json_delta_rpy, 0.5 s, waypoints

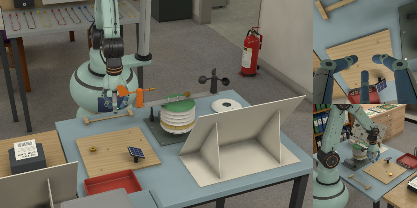R 335 -65 142, 1 -1 -100, 75 66 0, 35, tips 0 -25 147, 23 13 147, -22 13 146. Base. Camera 1753 -447 979, -81 32 -49, 37 93 0

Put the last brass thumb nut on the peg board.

{"arm": {"position": {"x": -9.2, "y": 130.1, "z": 61.7}, "rotation": {"roll": 0.6, "pitch": 0.3, "yaw": 10.6}, "thumb": {"thumb_x": 0.0, "thumb_y": 0.1, "thumb_z": 0.0}, "index": {"index_x": -0.4, "index_y": 0.6, "index_z": 0.2}, "middle": {"middle_x": -0.2, "middle_y": -0.3, "middle_z": 0.2}}, "base": {"forward": -0.1, "left": 0.2, "turn_left": 0.0}}
